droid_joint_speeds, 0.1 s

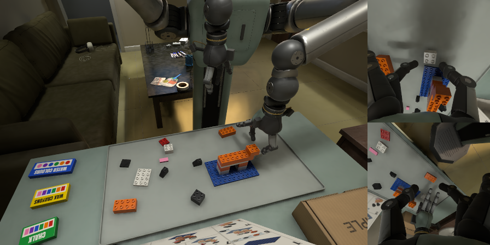R joints 134 29 -101 133 -68 36 50, 347 -77 224, -3 3 -100, -84 54 5, 43, tips 0 -31 144, 23 102 129, 0 29 146, -23 97 134. L joints 110 20 -114 105 -68 16 11, 487 72 62, -5 -2 -100, 95 30 -5, 44, tips 0 31 145, 23 -102 130, 0 -30 146, -23 -100 131. Torso joints 628. Base. Camera 937 -195 560, -76 1 -65, 4 100 -3

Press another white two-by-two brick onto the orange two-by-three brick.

[0.00, 0.00, 0.00, 0.00, 0.00, 0.00, 0.00, 0.66, 0.000, 0.000, 0.000, 0.000, 0.000, 0.000, 0.000, 0.000, 0.000, 0.000, 0.000, 0.000, 0.00, 0.00, 0.00, 0.00, 0.00, 0.00, 0.00, 0.66, 0.000, 0.000, 0.000, 0.000, 0.000, 0.000, 0.000, 0.000, 0.000, 0.000, 0.000, 0.000, 0.000, 0.000, 0.000, 0.00]
